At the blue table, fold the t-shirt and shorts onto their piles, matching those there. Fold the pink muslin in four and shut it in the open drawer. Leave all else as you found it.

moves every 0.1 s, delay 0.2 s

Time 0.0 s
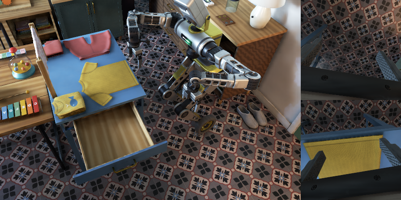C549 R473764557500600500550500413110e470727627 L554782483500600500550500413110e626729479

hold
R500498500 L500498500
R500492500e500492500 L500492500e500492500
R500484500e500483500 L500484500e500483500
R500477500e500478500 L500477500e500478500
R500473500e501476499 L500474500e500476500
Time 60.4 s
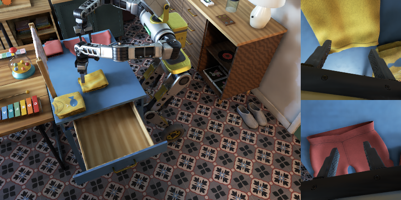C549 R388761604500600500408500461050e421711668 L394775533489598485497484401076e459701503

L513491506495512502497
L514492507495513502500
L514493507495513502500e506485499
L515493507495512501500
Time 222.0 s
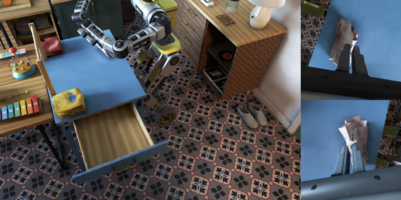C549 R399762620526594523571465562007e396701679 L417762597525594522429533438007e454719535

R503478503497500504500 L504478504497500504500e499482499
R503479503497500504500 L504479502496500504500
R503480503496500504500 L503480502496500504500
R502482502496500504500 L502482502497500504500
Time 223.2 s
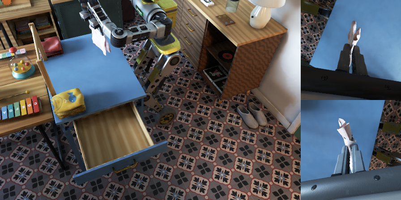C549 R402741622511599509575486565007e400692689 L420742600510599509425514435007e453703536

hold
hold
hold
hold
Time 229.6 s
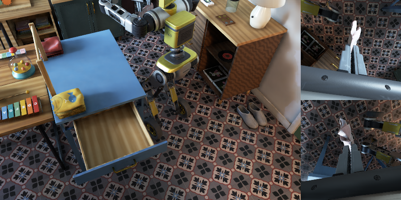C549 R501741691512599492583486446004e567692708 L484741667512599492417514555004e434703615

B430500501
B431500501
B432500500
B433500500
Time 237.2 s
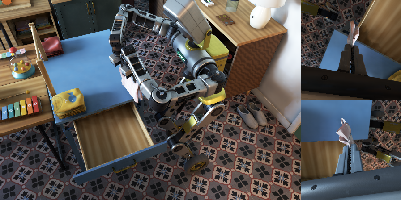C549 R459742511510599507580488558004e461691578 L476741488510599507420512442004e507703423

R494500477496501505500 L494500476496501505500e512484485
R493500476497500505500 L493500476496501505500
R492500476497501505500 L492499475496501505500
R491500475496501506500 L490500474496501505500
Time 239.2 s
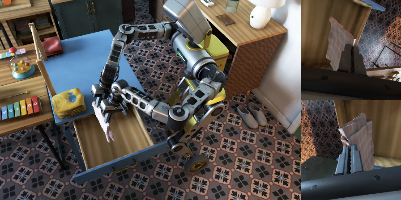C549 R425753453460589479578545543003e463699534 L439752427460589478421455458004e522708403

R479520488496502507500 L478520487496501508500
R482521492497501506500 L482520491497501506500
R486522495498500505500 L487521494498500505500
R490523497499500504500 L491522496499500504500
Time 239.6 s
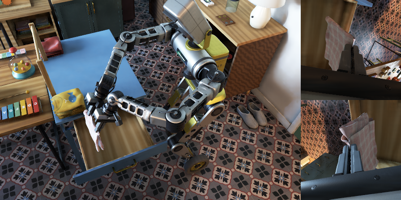C549 R416760447451583474574556538003e465705529 L429760421450583474426444463004e521712404

R493522498499501503500 L493522498499500503500e496507504
R495521499 L496521499e496506504
R499519501 L500517501
R504515503500500499500 L505515503501500499500
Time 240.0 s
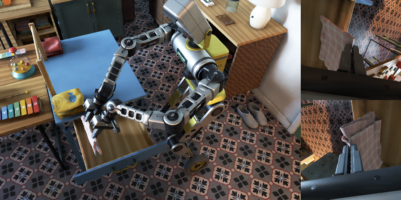C549 R411771444446579472571561536003e467713525 L424771419445579472429439465004e519718406

R508512505501500498500 L509513504501500498500
R510511506501500498500 L511511505501500498500
R514511507502500498500 L513510506501500497500
R516510508502500497500e496498506 L516510508501500497500
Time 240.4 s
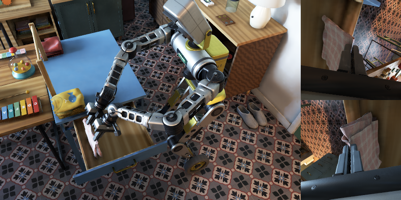C549 R413777446447580473572560536003e466715527 L426777420447580473428440464004e520720405

R517510509502500497500e496496507 L518511508502499497500
R518510509502500497500 L519511508502500497500
R519511509502500496500 L519511508502500496500
R518511509502500496500 L519511509502500496500
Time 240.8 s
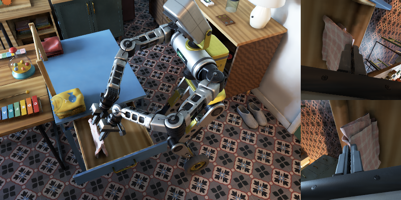C549 R420781449450583475574556538003e465714529 L433781423450583475426444463004e522721404

R518513509502500496500 L519513509502500496500
R518514509502500496500 L518514508502500496500
R517515508502500496500 L517515508502500496500
R517517508502500496500 L517517507501500496500
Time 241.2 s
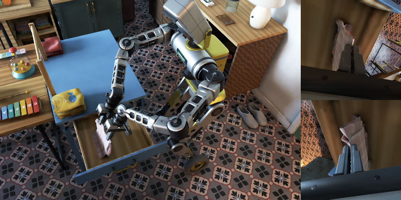C549 R429787453456587477577550539003e463716533 L442787428455587478423450461004e526724401

R516519508502500497500 L516519507501500497500
R515519507502500498500 L515519507502500497500
R514520507502500498500 L514519506501500497500
R513520507501500497500 L513519506501500498500
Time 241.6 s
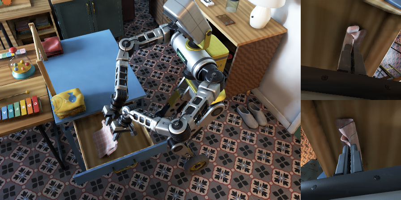C549 R436795456460589479579545541003e463719534 L449795431460589480420455460004e528727401

R512518506501500498500 L513519507501500498500
R512517506501500498500 L512517506501500498500
R511517506e502515503 L511517505e501505501
R510517506501500499500e502517504 L510517505501500499500
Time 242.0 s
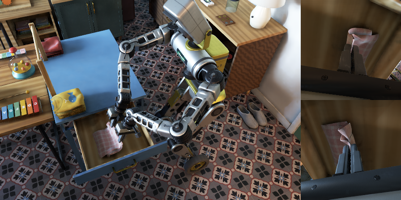C549 R442803459463591481581542541003e463722535 L455803433463591481419458459004e529730401

R509517505501501499500e503517503 L509517505501500498500
R508515504501500499500e504518504 L508515504
R505509503 L505509502
hold
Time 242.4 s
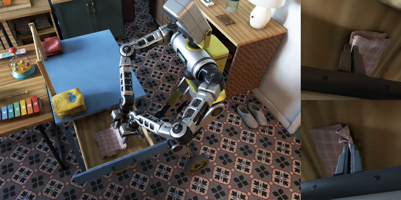C549 R447811461465592482582539542003e465731537 L460811436465592482418461458004e530734402

hold
hold
R503503502501501498500 L503502501501500498500
R506506503502501496515 L506505503502500496515
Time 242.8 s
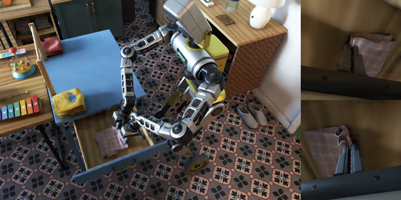C549 R448812462465592482582539542003e465732537 L460813436465592482418461459004e530734402

R506505504504500492500 L507505503504500492500
R506503503506500489517 L506502504506500489511
R507500503507500487500 L506500504506500487500
R510499504507500486500 L508499505507500486500
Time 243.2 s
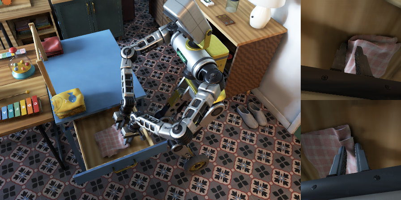C549 R450814463473595486585530543029e466733536 L463814437473595487415470457029e529734402

R511499505507500487500 L510499506507500487500
R512499506506500488500 L512499507507500489500
R512499506504500491500 L512499506505500492500
R511499506503500495500 L512499505502500494500
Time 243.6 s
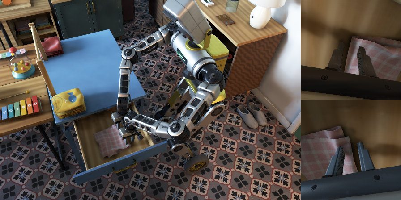C549 R454814465493600497589508545029e467734534 L467814439493600496411492455028e527734404

R511497506 L512497506501500497500
R510493506 L510494505
R507487504 L507487504
R504483502 L505483503
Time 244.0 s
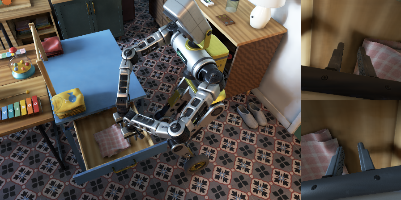C549 R459813468500600500589500545029e466733536 L472813442500600500411500455028e528733403

R502488501 L502488501
R501496500
R500500500500500499500 L500500500
hold
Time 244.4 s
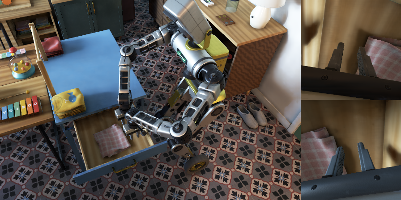C549 R461807469499600500589500545029e465731537 L474807443500600500411500455028e529731401

hold
R500490500 L500490499
R500479500500500500505 L501479498e500487495
R500476500500499500500 L501477498501499502500
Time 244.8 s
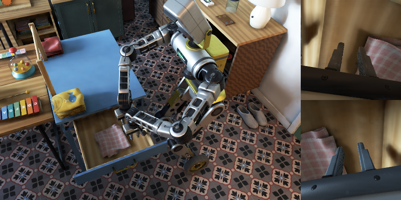C549 R461807469500600500589500545029e464730537 L474807443500600500411500455028e529731401

R500478501 L500480497503498503496
R500477502500498500503 L499480495504497504500
R500476503500498500506 L500479493504497505497
R499474504500498500500 L500478490505497506500
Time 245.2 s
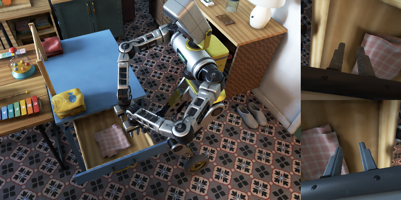C549 R461797469500600500589500546037e462724540 L474797442497600503412498453024e533726397

R499473506500497500503 L500478486506496506497
R498474510500497500500e495483509 L500479482506496506500
R497474512500497500503e495483511 L500480479506496506497
R497475515500497500500e495486514 L500481475507496507500
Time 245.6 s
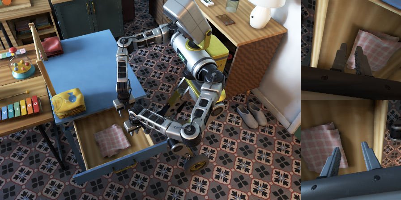C549 R460785471500600500587500550043e460718543 L474787436487599511415495448018e542722391

R496477518501497500503e495486519 L499483472508496507497
R495478520500497500500 L499486469508495507500
R494480523500496499503 L498489467508495508497
R493482526500496499500 L497493467509495508500
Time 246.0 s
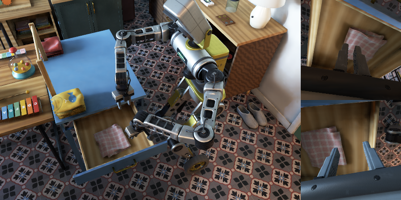C549 R459774478499600500584501554049e458711552 L474779425476595520419492442012e555720386

R493484528501497500503 L497498467509495507500
R492487530501497500500 L497502468509496507500
R491489531500496500503 L495505470509496507500
R492491532500496500500 L494510473508496507500
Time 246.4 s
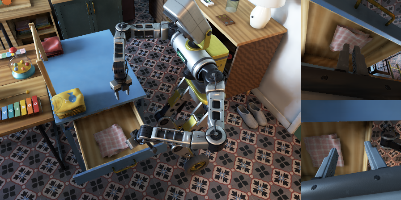C549 R456766490500600500581500558055e457708564 L472777410464588531425492435009e564720385

R492493533500497500503 L493513477508496506491
R491495533501497500500 L493516481509496506500
R490496532501497499500 L492519486508496506500
R491497530500497499500 L491521490507496506500e493512503
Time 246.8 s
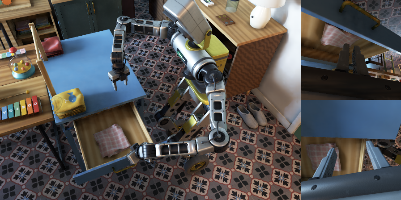C549 R453763503500600499578501562061e458707575 L470781400455580539429494430009e565723385

R492498529500498500500 L491523494507497505500
R492499527500498500500 L492523498507498504500
R492499525501498500500 L492523501506498504500
R493500523501498500500 L492521503505498504500
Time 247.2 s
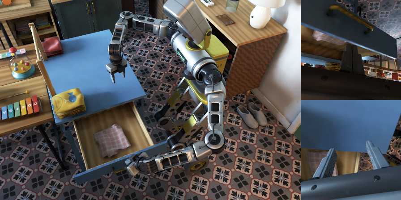C549 R449761517500600500576500566061e462707588 L466790395446571545433497426000e562729387

R494500519500498500500 L493519504504498503500
R497500511 L496511503
hold
L500500500
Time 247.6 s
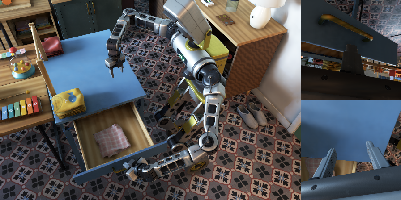C549 R446761527500600500573500568061e466707596 L463799396441564550435499424000e558737390

hold
L499501501
L497503504
L495505508
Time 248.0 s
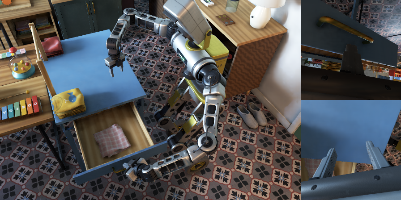C549 R446761528500600500573500568061e466707597 L462800397441564549435499424000e558738390

L495504510
L496503511501500500500
L496502510
L496500509
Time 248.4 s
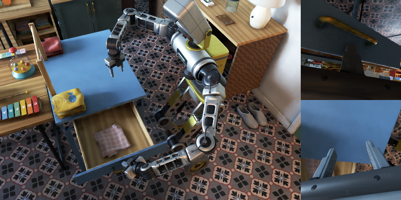C549 R446761528500600500573500568061e466707597 L460802401441564550435500424000e557739391

L495500512
L494500513
L493500515e495498500
L493500515
